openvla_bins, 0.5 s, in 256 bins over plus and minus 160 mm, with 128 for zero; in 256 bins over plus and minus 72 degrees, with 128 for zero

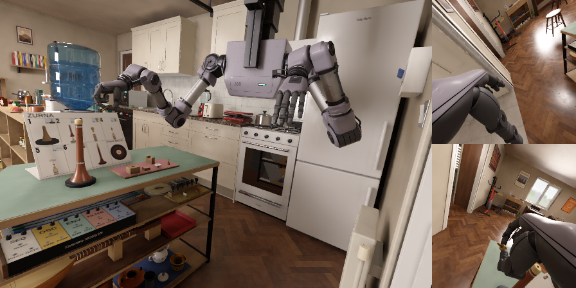R -406 -124 770, -10 98 -18, -65 -20 -73, 1, tips 15 34 108, 22 56 110, 5 45 63, -12 43 56, -28 40 51. L 206 -77 656, -9 98 19, 46 -13 88, 96, tips 15 12 123, 26 -105 124, 5 -106 125, -16 -106 122, -40 -102 103. Base. Camera 377, 8 -98 -20

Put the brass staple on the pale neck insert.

75 119 144 103 169 100 0 128 128 128 127 127 127 128 128 128 128 128 128 128 128 128 128 128 128 128 128 128 255 128 128 128 128 128 128 128 128 128 128 128 128 128 128 128 128 128 128
